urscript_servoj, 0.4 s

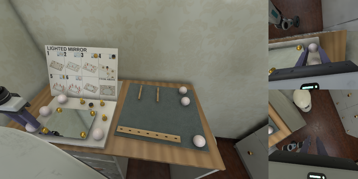R joints 82 84 -84 120 -92 89 57, 356 -384 923, 0 0 -100, -35 -94 0, 27. L joints 92 127 -102 118 84 -82 11, 169 564 881, 0 0 -100, -34 94 0, 43. Torso joints 371. Base. Head 26 44. Camera 144 36 1344, 65 31 -70, 44 -90 0
servoj([1.4312, 1.4608, -1.4709, 2.1022, -1.6034, 1.5470, 0.9990]) # right
rq_move(201) # right
servoj([1.6124, 2.2197, -1.7783, 2.0594, 1.4659, -1.4310, 0.1941]) # left
rq_move(169) # left
set_torso([0.371])
set_base([0.000, 0.000, 0.0000])
set_head([0.4505, 0.7695])

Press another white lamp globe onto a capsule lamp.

servoj([1.4301, 1.4607, -1.4718, 2.1021, -1.6046, 1.5452, 0.9991]) # right
servoj([1.6123, 2.2203, -1.7707, 2.0594, 1.4697, -1.4376, 0.1928]) # left
rq_move(139) # left
set_base([0.000, 0.000, 0.0001])
set_head([0.4489, 0.7695])
